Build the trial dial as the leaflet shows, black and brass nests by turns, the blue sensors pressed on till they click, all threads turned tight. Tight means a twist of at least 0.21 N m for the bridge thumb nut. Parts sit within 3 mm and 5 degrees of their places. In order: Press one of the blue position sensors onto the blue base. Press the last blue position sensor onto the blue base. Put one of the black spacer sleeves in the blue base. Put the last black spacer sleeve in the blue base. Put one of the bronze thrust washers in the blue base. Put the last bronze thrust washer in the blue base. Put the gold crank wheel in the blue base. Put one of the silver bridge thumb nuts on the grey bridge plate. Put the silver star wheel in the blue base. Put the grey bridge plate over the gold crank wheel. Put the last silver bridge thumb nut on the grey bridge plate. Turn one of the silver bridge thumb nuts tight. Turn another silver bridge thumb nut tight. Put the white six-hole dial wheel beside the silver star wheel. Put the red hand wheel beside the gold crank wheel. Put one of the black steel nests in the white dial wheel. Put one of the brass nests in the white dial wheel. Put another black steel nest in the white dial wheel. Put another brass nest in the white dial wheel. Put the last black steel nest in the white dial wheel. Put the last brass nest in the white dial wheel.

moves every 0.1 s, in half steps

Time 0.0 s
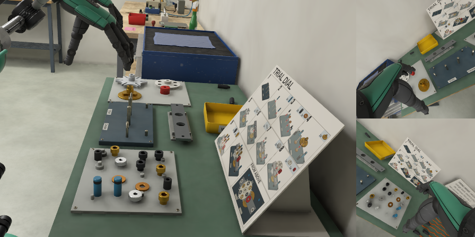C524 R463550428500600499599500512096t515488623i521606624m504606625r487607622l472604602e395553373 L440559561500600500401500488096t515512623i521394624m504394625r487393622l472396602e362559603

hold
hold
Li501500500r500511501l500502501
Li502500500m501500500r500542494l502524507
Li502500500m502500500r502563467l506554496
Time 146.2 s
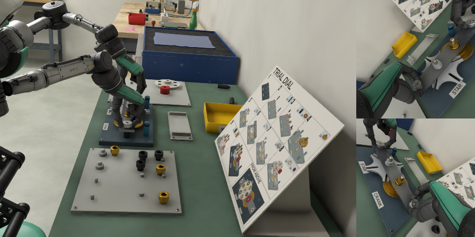C524 R473612490500600501582500557021t515528624i524564625m506566625r490542556l478542551e414562401 L468613555499600501402499522022t515472624i524435626m506435625r490458556l478458551e383561620

R500500497498596501500 L499498498498594501500
R499500496498598501500e530462566 L499498498498596501500e523542500
R499500496500598500500 L499498498497598500500
R497500497500604500500e533470589 L497498500499604498500
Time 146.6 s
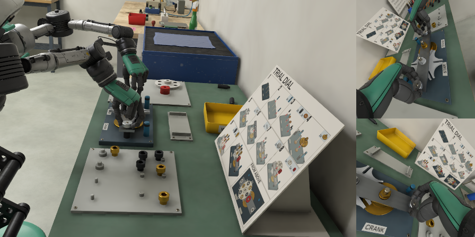C524 R473612490501600501598500482022t516528624i524564625m506565625r490542556l478542551e420554413 L469614556499600500446500584022t516472624i524435626m506435625r490458556l478458551e387569620

R497500497498610501500 L496498498500610500500
R497500497498612501500e531488601 L496498498500612500500
R497502497498610501500t501512497i499495499m500493498r500501500e515476601 L497498500500612500500t500488497i499507498m500506498
R496500498498610501500t500504499i500499499m500498499r500501500e507476600 L497498500502614499500t499497499i500502499m500501499
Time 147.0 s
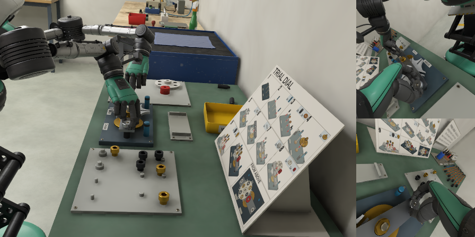C524 R474612490501600501555500417022t515527624i524563625m507565625r490542556l478542551e426550434 L469614555500600499524501597022t519472624i524434626m506436625r490458556l478458551e402572610

R496498498498602501500t501500500i500501500m500501500r500499500e507494585 L497498500502604499500t498500500i500499500m500499500
R497498500500562500500t502500500i500502500m500502500r500499500 L499498498500562500500t496501500m500499500
R500500500501512502500t502499500i500502500m500503500 L502500499501512502500t497501500i500497500m500498500
R501502502501456502500t502499500i500502500m500503500 L498500501503456500500t498501500i500497500m500497500
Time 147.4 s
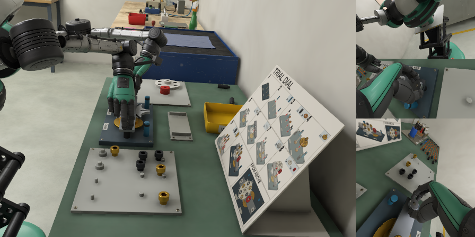C524 R473612490502600500511500401026t515525625i525566625m507567625r490542556l478542551e427549444 L468614555499600499566501575026t517474625i524434626m506434626r490458556l478458551e411572600

R503502503500416500500t501497500i500504500m500504500 L497500500503416500500t499504500i500495500m500496500r500501502l500501501
R500500503502398499500t501497500e479480430 L497500500500398500500t499504500i500497500r500501504l500502503e426498573
R497500503501396502500t500496500 L497500500500394500500t499502500l501502505
R496500501500396500500 L499498498500394500500r500501506l500501503
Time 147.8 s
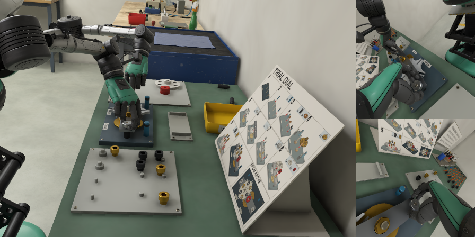C524 R473612490500600500572500430033t517522625i525570625m507571625r490542556l478542551e423546431 L468614555499600500503500600034t516478625i524429626m506429626r490459560l478460554e398572614

R497500500502396499500t499500500i500501500r500499502l500499501 L500500497500396500500e430488547
R497500500503398500500 L500498497500396497500r500501504l500500502
R497500500502400499500l500500501 L499498498500398497500r500500502
R497500500502402499500t500501500l500500501 L499498498499402498500r500500502
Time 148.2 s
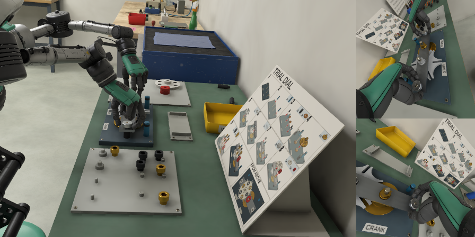C524 R473613490500600500600500499034t516522625i525571625m507570625r490541558l478541552e418552411 L468614555499600501433499574034t515478625i524429626m506429626r490460565l478460557e385569621

R497500500501404502500e473538435 L500498500500406500500l500500502e484474503
R499500498501408502500 L502498499502408499500
R500500497503410500500 L500500497502408499500
R500500497503410500500 L499500498500408500500l501501501e531464472
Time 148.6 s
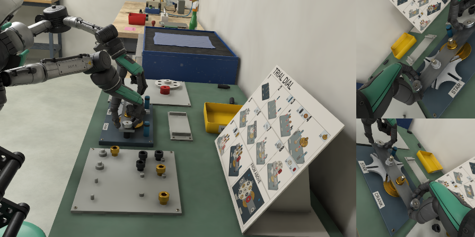C524 R472613490500600500578500563033t516522625i525571625m507571625r490541558l478541553e413560400 L468614555499600500401499516034t515478625i524429626m506429626r490460566l478460559e385564620

R502500499502410499500e512558493 L500500500500408500500
R502500499500408500500 L501500502502406499500
R500500497500402500500 L502498499502402499500
R499500498501396502500t499500500i499500500r500500502l501499502 L500502500501398502500
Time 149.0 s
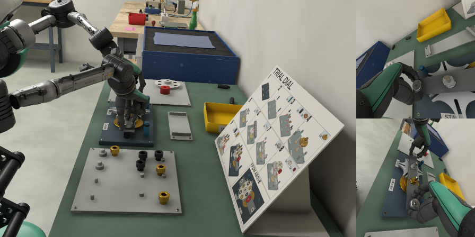C524 R473612490500600499530501595033t516522625i525571625m507571625r490541558l478541553e418570402 L468613555500600499410500457034t515478625i524429626m506429626r490460566l479461560e395556611

R500500497501394502500r500498503l501499504 L500500500501396502500
R502500499502396499500r500498503 L500500500501396502500e562484421
R500500500502396499500r500500502l501499503 L497502500501396502500e553474413
R500498500500408500500r500500502l500500502 L497500500501408502500e534462418
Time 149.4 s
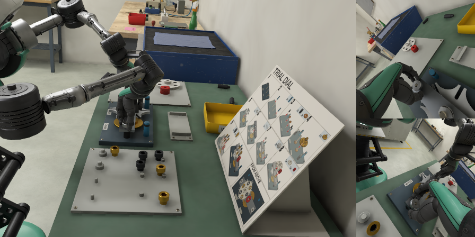C524 R473613490500600501447500585033t515522624i524571625m507571625r490539562l479539557e428576416 L469614555501600500473500404034t515478625i524429626m506429626r490460566l479461560e407552595

R500498500497446500500t500501500r500500502l500500502 L499498498501446502500
R500498500497482500500r500500502 L499498498
R499498498r500500502
Rl501500501 L497498500500500500500
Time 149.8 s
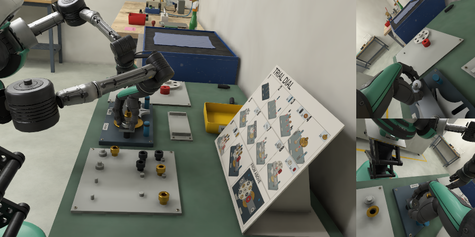C524 R473612490500600500428500570033t515523624i524571625m507571625r490539564l478539559e431576424 L468614555500600501496501400034t515478625i524429626m506429626r490460566l479461560e409549589

Rr500501501
Rr500501501
Rt500504500i500496500m500496500 Lt500495500i500505500m500504500
R501500502500500497500t500505500i500495500m500495500 L501500502t500494500i500506500m500506500
Rt500505500i500495500m500495500 L503500503498500501500t500494500i500506500
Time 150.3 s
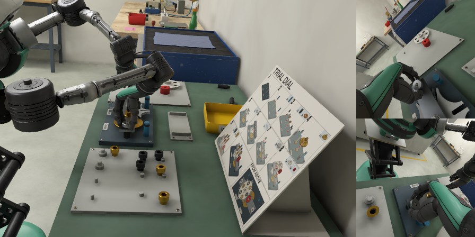C524 R473613490500600500429501570027t516526625i524568625m507568625r491540566l479539559e431576423 L468614555500600501497501400026t515474625i524433626m506433626r490460566l479461560e409549589

Rt499500500i500495500m499500500 Lt500498500i500506500m500506500
Ri500495500 Lt501492498i499504499m500503499
Rt500502500i500499500m500498500 Lt502481494i499508497m500507496r500500497l500500498
Rt501513497i499496499m500493498r500500499l500500499 Lt503471489i498512495m500511494l501500497
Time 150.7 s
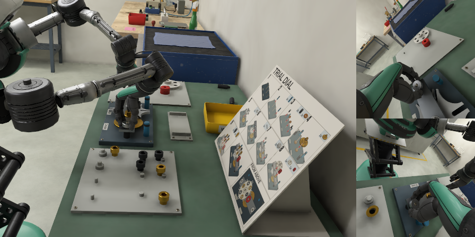C524 R473612490501600500429501570025t515526625i524564626m506568626r491540566l479539559e430576423 L469614555500600500497500400023t515473625i524436625m506435625r490460566l479461559e409549589

Rt502519495i498493498m500491497r500500497l500500497 Lt503470489i498513496m500512495r500500497
R498500501500504500500t502520494i498491497m500490496 L498498501500504500500t503472490r500500497l501499497
R498500501500518500500t501520494i499490497r500500497l501500497 L500498503500518500500i498513496r500500497
R498498501500532500500i499491497r499500497e489494470 L501498502500532500500r500500497l500500498
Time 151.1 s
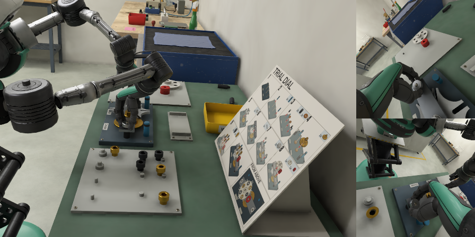C524 R473613490501600500432501574021t516528624i524563625m507566625r491540562l479540556e430576422 L469614555499600500491500400021t516472624i524436625m507436625r490460561l479460555e409549590

R500498503500538500500l500500498 L500498500500538500500t502472489m499512495r500500497l500500498
R500500503500538500500t503520493m499490496r500500497l500500498 L500498500500538500500e481492521
R500500503500538500500t504523492i498491497m499488496l500500498 L503498500500538500500t499472489r500499498l500499498
R503498503500538500500t505526491i498491497m499487495r500501497l500501498 L503498500500538500500
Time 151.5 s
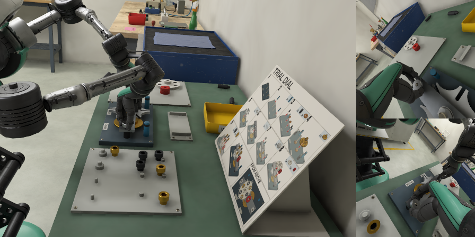C524 R472613490500600499452501588020t514528624i524561625m507567625r490540559l479540554e427575414 L468614555499600500468500405020t520471624i524435626m505437625r490460559l479460553e405548594

R504498505500538500500t506528490i498491497m499486495l500501498e482488471 L503498500499540498500t495473490i497515495m501510496r500499498l500499498
R504500505502538499500m499485494 L503498500499540498500
R504500505502540499500r500501499l500501499 L503498500500540500500t492473490r499499499l500499499
R503500503500540500500l500501499 L500500500500540500500
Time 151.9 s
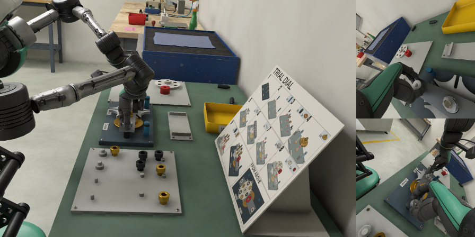C524 R472613490500600500481500598020t513529624i524560624m507567625r490541557l478541552e423574408 L469614555500600501440500420020t523470624i523436625m506436625r490459557l478459551e401548600

R505500503500540500500 L500500500500540500500t490474490i499513496m500511495r500498499
R505500503499534498500t508528489m498485494r499501499 L498500501500534500500
R505498503500522497500 L498500501498520501500t487475490m500512495
L498500501498508501500
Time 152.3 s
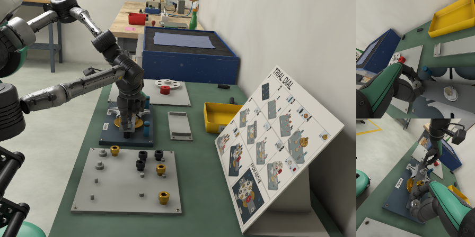C524 R472613490500600500502500600017t517530624i524559624m507567625r490542556l478542551e420573404 L469614554500600500424500435018t523469624i524437625m506435625r490457556l478458551e398550605

R508498501 Lt486476490i498511496m500514494
Rt501523491m499484494r500501500
Rt500516495i499496498m499489496 Lt493485495i499506498m500510496
Rt500504499i500499500m500497499r500500499 Lt498496499i500501500m500502499
Rt500499500i500501500m500501500r500499500 Lt500501500i500499500m500499500
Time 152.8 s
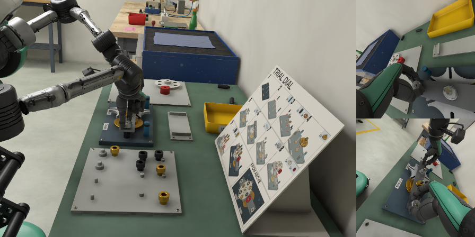C524 R472613490500600500503500600018t520530624i524559624m507567625r490542556l478542551e420573404 L469614554500600500424500436019t524469624i524437625m506434625r490457556l478458551e398550605

Rt500499500i500501500m500502500 Lt499501500i500499500m500499500
Rt499499500i499501500m500502500 Lt498502500i500499500m500498500
R503500500498500501500i499501500m500503500 L498500504t498502500i499498500m500498500
Rt494500500i500502501m499496500r500499510l501497509 Lt491500500i499500500m500505500r500503510l501503509
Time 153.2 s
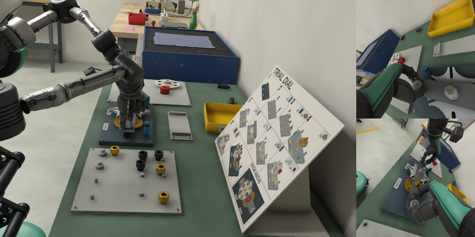C524 R473613490500600500504500600024t520527624i523563625m507570625r490541557l478541551e420573404 L469614555500600500424500436026t523473624i524434625m506432626r490457556l478458551e397550605

R503500500 Lt491500500
Rm499495500 L500500500t494500500m500506500
Rt498503499i500498499m500499499r500500502 Lt499492498i499503499m500503498l500500501
Rt499515496i499493498m500495498r500500499l500501499 Lt501480495i499508498m500507496r500499498l500499498
Rt501525492i498489496m500490496r500500497l501500497 Lt503471490i498513496m499512494r500500497l501500497
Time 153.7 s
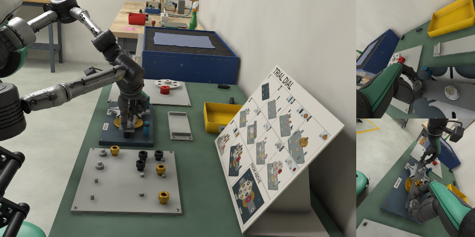C524 R473613490500600499504501600023t517526624i524563625m506566625r490541566l479539560e420573404 L469614555500600500424500435024t517474624i523435625m506435626r490460566l479461559e397550605

Rt501529490i498487496m499487495l501500497 L500498500t503471490i498513496m499513495r500500497l501500497
Rr500500497l501500497 Li498514495m499514494r500500497
R501498502500504500500r500500497 L501498502500504500500r500500497l500500498e494492499
R501498502500518500500l500500498 L500498500500518500500r500500497l500500498
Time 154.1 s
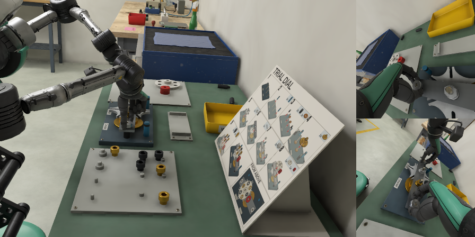C524 R473613490500600499505501600019t518529624i524561625m506565625r490540562l479539556e420573404 L469614555499600500423500436021t518472624i523436625m505436625r491460561l479461556e397550605

R501498502502532499500r500500497l500500498e486488483 L500498500500532500500t503472489i498513496r500500497l500500498
R501498502500538497500 L500498500500538500500
R503498500499538498500r500501497l500501498 L500498500500538500500t501473490m501512495r499499498l500499498
R504498502500538500500 L501498502499538498500t497482494i499511497m501509497e476512525
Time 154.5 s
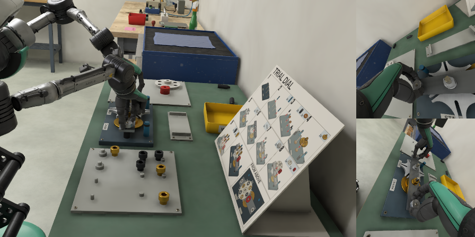C524 R472613491500600499529501596019t515529624i524560625m506566625r490541559l479539553e417570401 L469614555499600501409500458020t523471624i523435625m505437625r490460558l479461553e393553611

R506498501500540500500t504528489r500501498l500501498 L502498499499538498500t496480493i499512496m501509496
R506498501502540499500 L502498499500538500500t494476492i499513496m500510496r500499499l500499499
R507500499502540499500t507528489m500486494r500501499l500501499 L502500499500538500500t494474490i498514496m500512495
R507498499500540500500 L502500499498538501500t494473490r500499499l500499499
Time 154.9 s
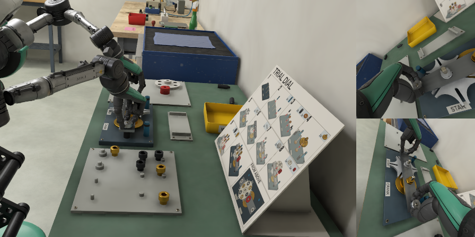C524 R472613491500600500554500584019t512528624i524558624m507567625r490542557l478541551e415567399 L469614555500600501401500484020t524471624i524435625m505438625r490459557l478459552e388556616

R507498499499540498500t511529489i498493497m499485494r499501499l500501499e497474503 L500500497498538501500i498515495m501510495r500499499l500499499
R509498495499540498500t503525490m498485494r499501499 L502500496500538500500t493474490r500498499
R509498492499536498500t496519493i499494498m498482493 L502498496500534500500
R507498489500522500500t494512495i499492497m499486495 L501498494500520500500t490474490m500509496e489500506
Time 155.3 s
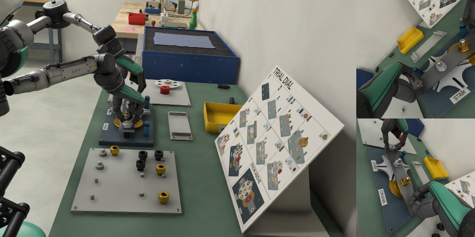C524 R472613492500600500574500567000t524544620i523555623m507564624r490543556l478542551e415563400 L469614556500600500400500510019t526470624i523434625m506439624r490457556l478458551e385559619

Rt495513495 L501498494500508500500
Rt495515494i498491497m499486494
R507500487m498485494 Lt488474490
R507500487t497509496i499494498m499490496 Lt494483495i499510497m501505498
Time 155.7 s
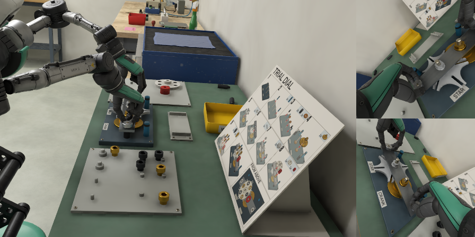C524 R472612493500600500576500565000t524546620i523554624m507563625r489543556l478542551e415563400 L469614556500600500401500513019t525470624i523435625m505439624r490457556l478458551e384559619

Rt499500499i500499499m500498499 Lt498496499i500503499m500501499
Rt499496501i500501500m500501500 Lt500501500i500499500m500499500
Rt499495501i500501499m500502500 Lt500501500i500499500m500498500
Rt497494502i500500499m500502500 Lt500501500i500498500m500499500
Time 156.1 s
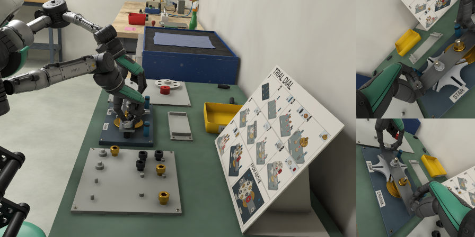C524 R473612492500600500576500565000t528547618i524558624m507566626r489543556l478542551e415563400 L469613555500600500401500514023t526473624i523434625m505436625r490457556l478458551e384559619

Rt496493502i500500499m500502499 Lt500501500i500497500m500498500
Rt492483504i500507500m500506499r500499502l500499501 Lt497505500i500495500m500494500r500501502l500501501
Rt487473506i500512501m499507500r501497503l501498505 Lt493505500i500497500m501493500r500504503l501503503
Rt485486507i500506502m499496501r500498510l501498509 Lt490495500i500505500m502503501r500503510l501503509
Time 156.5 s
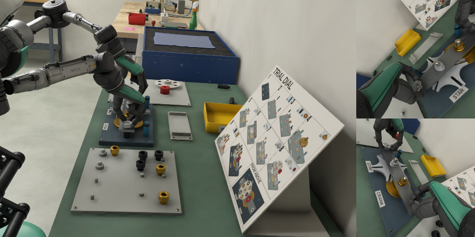C524 R473612492500600500576500564011t528543619i524565624m507572625r490541558l478540552e415563400 L469613555500600500401500514032t523477624i523429625m505431625r490459558l478460552e384559619

Rt487491506i500503501m499496501 L499500498t492495500i500505500m501504501
Rt492498501i500501500m499495500 Lt496495500i500505500m501505500
Rt497505499i500498500 Lt499500500i500505500m500501500
Rt500516495i499493498m500492497r500500499l500500499 Li500505500
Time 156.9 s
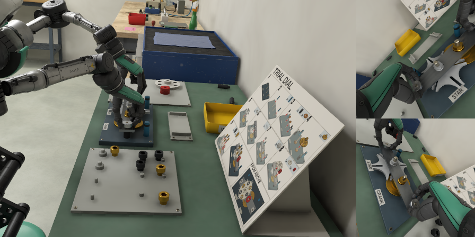C524 R473612491500600500577500564025t516528625i524568625m506568626r490540566l478539560e414563400 L469613555500600500401500514025t516475625i524435626m506434626r490460566l479461560e384559619

Rt502527491i498488497m500489496r500500497l501500497 Lt500495499i500501499m500503499
Rt503532487i498488496m499486494 Lt501483496i499505498m500507497r500499498l500499498
Rr500500497l501501497 Lt502476493i499509497m500510496r500500497l501500497
R503498500500506500500t503531488r500500497 L501498502500504500500t502478493r500500497l501500497
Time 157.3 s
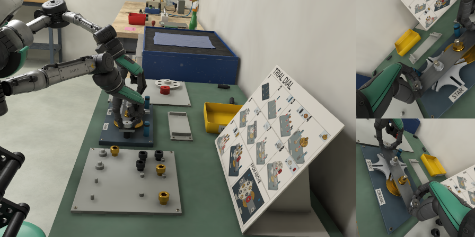C524 R473613491500600500576500564020t517530625i523564624m506567625r490540563l479540557e414563400 L469614555500600501401500514022t516472625i524436625m507435625r490460564l479461558e384559619

R503498500500520500500l500500498 L501498502500518500500i498510497m499511496r500500497l501499497
R503498500500532500500r500501497l500500498 L501498502500532500500t501478493i498511497r500500497l501500497
R503498500500538500500 L501498502498538501500t501476492i498512496m499512495r500500497l500500498
R504498499499540498500t506531488r500501497l500501498 L500498500498538501500t500474491i498514496m500513495r500500497l500500498
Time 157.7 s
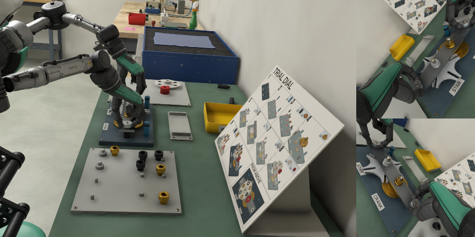C524 R473613491499600500586501552021t514530625i523564624m505568625r490541560l478540554e415561401 L469614555500600501404499529021t518472624i524436625m506436625r490460561l479461555e383561620

R506498501499540498500e507478518 L500500500500538500500t498472490i498515495l500500498
R504498499499540498500t507531487r500501498l500501498 L500498500500538500500r500499497l500499498
R505498496500540500500t502529488i499492498m500485494l500501498 L499498498500538500500t494473490m500512495
R506498495500540500500 L497500497500538500500i497517494l500499499
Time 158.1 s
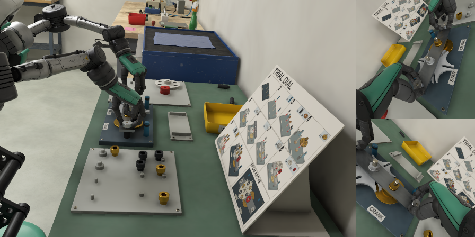C524 R473613492500600501597500523012t523536623i523560623m505567625r490542557l478542552e417558406 L469614556500600501417499556020t523471624i525434626m506438625r491459557l479460552e383564621

R504498492499540498500t496522491m500484494r500501499 L497500497500540500500t491473489m500511495r499499499l500499499e509508498
R502498490499540498500t493517493i499494498m500486495 L497498497500540500500
R500498490498540501500t493509496m500487495 L497498497500540500500t489474489r499499499l500499499
R498498488498536501500t493509496i499494498m500486495 L497498497500536500500
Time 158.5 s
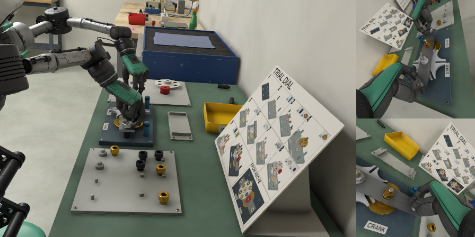C524 R474612492500600501600500495000t526551618i523558623m506565625r490543556l478542551e420555412 L469614556499600500436500577019t524470624i524434626m505437625r490458556l478459551e385566621

R497500490498522501500t493509496i499492498 L499498498500522500500t487474490r500498499
Rt493510495i499492497
Ri499490496m498485494 Lt485474490i498515495r500499500
Rt493511495
Rt494509496i499491497 Lt492483495i499510497m501508497
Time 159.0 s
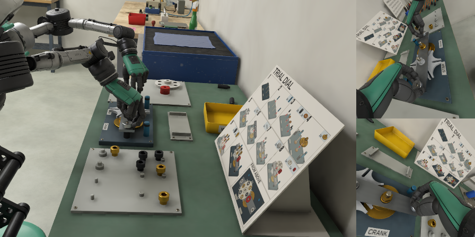C524 R474612492500600501599500487000t526551618i523559624m507565626r490543556l478542551e421555414 L469614555499600500443500582019t523470624i524436625m505437625r490457556l478458551e386567620

Rt492498500i499497498m499491496r500499502l501499502 Lt497496499i499502499m500502499
Rt489481505i500507501m499501499r500499504l501497504 Lt500501500i499499500m500499500
Rt489472506i500512501m499506500r500499506l500499505 Lt499501500i499498500
Rt487469506m499507500r500499504l500499504 Lt498502500i500498500m500498500
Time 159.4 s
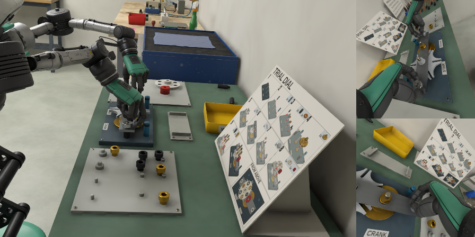C524 R475612492500600501599500486006t527547619i523568625m506568625r490541561l478540556e421555414 L469614556499600500444500583024t525473624i524433625m505435625r490457556l478458551e386567620

Rt484465506 Lt498502500i500498500m500498500
Rt482464505r500500502l500500502 Lt496505500i500495500m500494500r500501502l500501501
Rt484476500r500500502l501500502 Lt494505500r500500504l501503503
R499498498t499501500r500500502 Lt494503500i500498500m501496500r500501504l501502505
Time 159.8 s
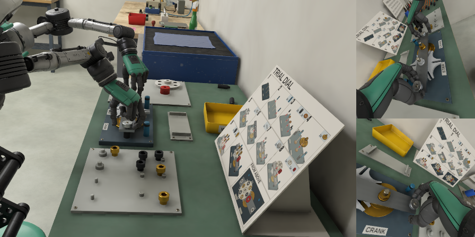C524 R473612490500600500599500486047t508509624i523571625m506572625r490541564l479539558e420555413 L469614555499600500444500583034t520478624i524428625m505430625r490457559l478461553e386567620

Rt505510500r500500502 Lt495501500r500503504
Rt506508500i500496500m500496500r500499502l500500501 Lt496495500i500504500m501504500r500502507l500500506
Rt503507500i500495500m500495500 Li500505500
R499500498t501505500i500495500m500495500 Lt499495500i500505500m500505500
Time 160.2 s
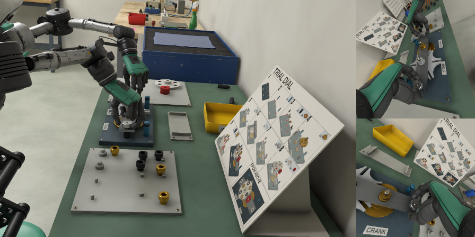C524 R473612491500600500599500486032t514520624i523567625m506568625r490540566l479539559e420555413 L469614555499600500444500583027t515474625i524433626m506433625r490460566l478461559e386567620

Ri500495500m500495500 Lt500500499i500506500m500505500
Rt501504500i500495500m500501500 L498500501i500506500m500505500
Rt500504500i500495500m500501500 Lt500496499i500502499m500501499
Rt500504500i500501500 Lt501482496i499507497m500506497r500500498l501500498
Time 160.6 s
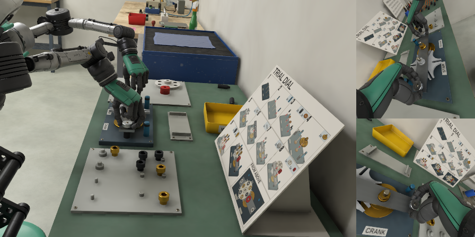C524 R474612490500600500599500486026t515525624i524564626m506568625r490540566l479539559e420555413 L469614555499600500444500583024t515474624i524435626m506435625r490460566l478461560e386567620

Rt500505500i500501499 Lt503470490i498512495m499512494r500500497
R498500501500504500500t501508498i499493498m500495498r500500499e501494507 L500498500500504500500t504467487i497516494m499515493r500500497l501500497
R500500500500518500500t502519494i498485496m500489496r500500497l500500498e504488517 L500498500500518500500i497517494r500500497
R500500500500532500500t503522493i498484496m500488496l501500497 L500498500500532500500m500515493r500500497l501500497
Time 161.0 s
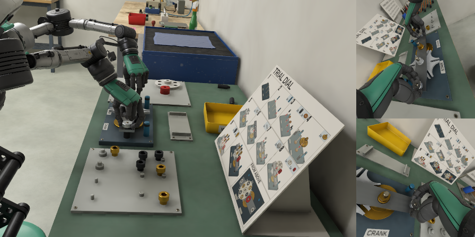C524 R473613491500600501597500477022t514528624i524562625m506566625r490540564l478539558e421553415 L469614556499600500451500587021t517471624i524435625m506436625r490460562l479461556e387567620

R500498500500538500500m499488496r500500497 L500498500500538500500t502469488m500515494r500500497e520500489
R499498498500538500500t505523493r500500497l501501498 L499498498500538500500i497518494r500500497l500500498
R499500498500538500500t504523492r500500497l500500498 L496498498500538500500t498469487r500499497l500500498
R497500497500538500500t504526491i497487495m500487495r500500497l500500498 L496498498500540500500
